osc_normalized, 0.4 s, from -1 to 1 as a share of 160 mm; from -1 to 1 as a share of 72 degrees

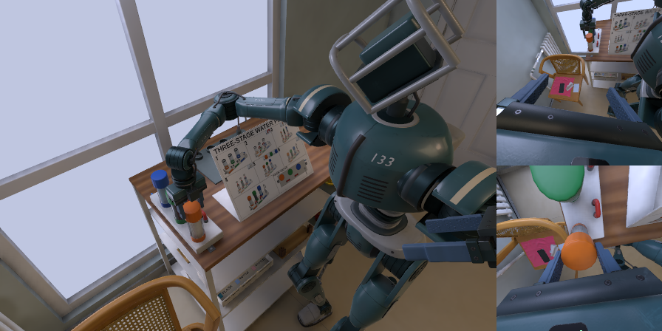R 472 -299 179, 1 -1 -100, -98 -21 0, 59. L 261 249 515, 42 -68 -60, -90 -22 -38, 110. Base. Camera 602 356 882, -36 -68 -64, -87 50 -4

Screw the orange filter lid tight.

[0.002, -0.004, -0.002, 0.000, 0.000, -0.559, 0.01, 0.000, 0.000, 0.000, 0.000, 0.000, 0.000, -1.00, 0.000, 0.000, 0.000]
